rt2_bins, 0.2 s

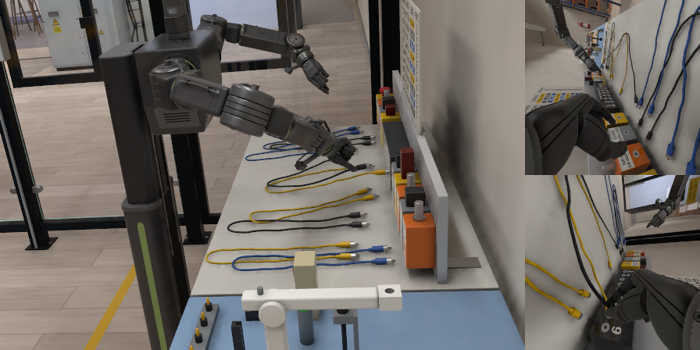R 492 -94 95, 64 6 -76, -5 100 3, 0, tips 7 36 104, 14 46 106, 5 38 53, -8 35 47, -18 35 43. L 423 444 173, 64 -3 -76, 0 100 -3, 19, tips 13 -18 104, 13 -61 105, 5 -37 62, -8 -34 56, -18 -33 50. Base. Camera 476 -1630 721, -13 92 -38, 99 10 -10

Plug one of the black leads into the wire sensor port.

0 131 92 128 128 128 126 255 128 128 128 128 128 128 128 128 128 128 128 128 128 128 128 128 128 128 128 128 128 196 128 128 128 128 128 128 128 128 128 128 128 128 128 128 128 128 128 128
